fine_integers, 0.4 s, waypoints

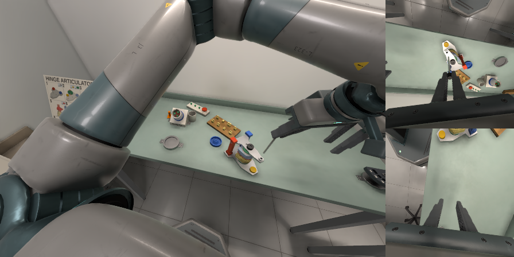R 602 -318 171, 0 1 -100, 97 26 0, 38. L 472 -98 264, 35 21 -91, -51 86 1, 12. Base. Head 25 47. Camera 127 30 563, 62 29 -73, 43 -90 0
60153,-31804,17093,-19132,-24887,-119,3809,47229,-9808,26437,-7220,26388,1640,1249,0,0,0,4416,8170

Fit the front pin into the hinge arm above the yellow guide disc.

60193,-31688,17116,-19132,-24887,-116,3809,47059,-10251,19088,-7399,26311,1641,11,3,-5,-4,4412,8169
